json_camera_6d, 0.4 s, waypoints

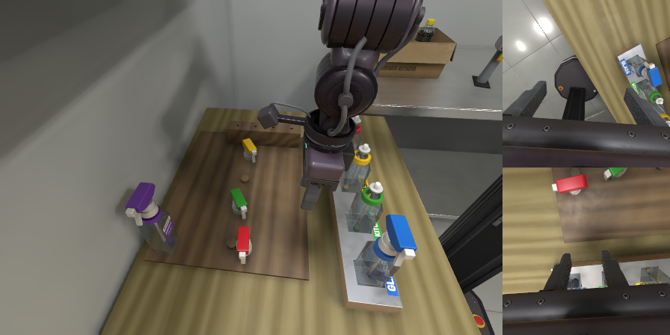R 101 44 449, -5 70 71, 14 -70 70, 42. L 366 83 157, 2 71 70, -74 -46 49, 110. Base. Camera 562, -2 -71 -70
{"right": {"position": [0.101, 0.044, 0.449], "rotation": [-0.990, -0.132, 0.059, 0.135, -0.703, 0.699], "gripper": 0.042}, "left": {"position": [0.366, 0.083, 0.157], "rotation": [-0.672, 0.533, -0.515, -0.740, -0.462, 0.488], "gripper": 0.110}, "base": [0.000, 0.000, 0.000]}

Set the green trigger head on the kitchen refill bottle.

{"right": {"position": [0.066, 0.038, 0.490], "rotation": [-0.877, 0.273, -0.397, -0.476, -0.614, 0.630], "gripper": 0.042}, "left": {"position": [0.366, 0.083, 0.157], "rotation": [-0.672, 0.532, -0.516, -0.740, -0.461, 0.489], "gripper": 0.110}, "base": [0.000, 0.000, 0.000]}
